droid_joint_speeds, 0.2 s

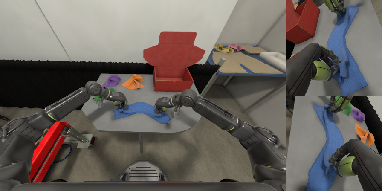R joints 41 45 -52 114 61 -64 -2, 430 -107 836, 0 1 -100, 55 84 0, 0, tips 11 51 119, 21 53 125, 5 58 126, -12 51 122, -28 52 109. L joints 50 46 -57 100 80 -62 -27, 470 144 835, 0 0 -100, -37 93 0, 0, tips 16 -50 120, 27 -59 125, 4 -57 124, -13 -53 122, -28 -54 109. Torso joints 394. Base. Head 0 48. Camera 101 0 1361, 67 0 -74, 0 -100 0

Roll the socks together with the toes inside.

[-0.16, 0.02, -0.05, -0.01, -0.13, 0.15, -0.03, 1.00, 0.000, 0.000, 0.000, 0.000, 0.000, 0.000, 0.000, 0.000, 0.000, 0.000, 0.000, 0.000, 0.000, 0.000, 0.000, -0.14, 0.02, -0.03, 0.01, -0.08, 0.13, -0.04, 1.00, 0.000, 0.000, 0.000, 0.000, 0.000, 0.000, 0.000, 0.000, 0.000, 0.000, 0.000, 0.000, 0.000, 0.000, 0.000, 0.000, 0.000, 0.000, 0.00, 0.00, 0.00]
